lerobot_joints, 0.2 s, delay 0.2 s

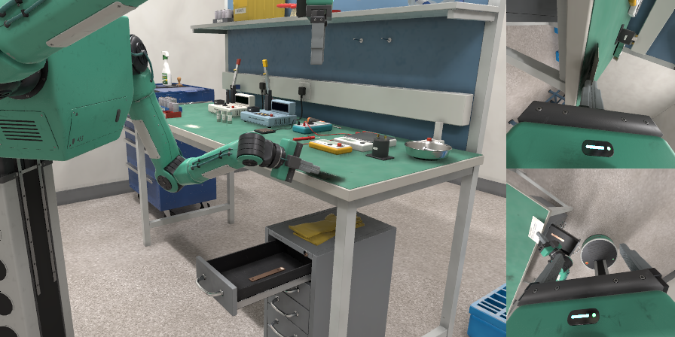R joints 113 10 -92 73 112 -98 64, 615 23 1239, 0 0 -100, 0 -100 0, 110. L joints 10 20 -25 116 -35 -79 154, 611 301 925, 79 50 -36, 24 29 93, 0. Torso joints 671. Camera 645 -849 1256, -17 94 -28, 98 18 0
{"right_j1.pos": 113.5, "right_j2.pos": 9.8, "right_j3.pos": -92.4, "right_j4.pos": 73.0, "right_j5.pos": 111.6, "right_j6.pos": -98.2, "right_j7.pos": 64.2, "right_grip.pos": 100, "left_j1.pos": 10.0, "left_j2.pos": 20.4, "left_j3.pos": -24.6, "left_j4.pos": 116.4, "left_j5.pos": -35.1, "left_j6.pos": -78.9, "left_j7.pos": 154.4, "left_grip.pos": 0, "t1.pos": 671.0}

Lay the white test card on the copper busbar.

{"right_j1.pos": 113.5, "right_j2.pos": 9.8, "right_j3.pos": -92.3, "right_j4.pos": 73.1, "right_j5.pos": 111.7, "right_j6.pos": -98.3, "right_j7.pos": 64.4, "right_grip.pos": 100, "left_j1.pos": 6.8, "left_j2.pos": 20.3, "left_j3.pos": -25.5, "left_j4.pos": 124.6, "left_j5.pos": -34.7, "left_j6.pos": -84.7, "left_j7.pos": 152.2, "left_grip.pos": 0, "t1.pos": 670.8}
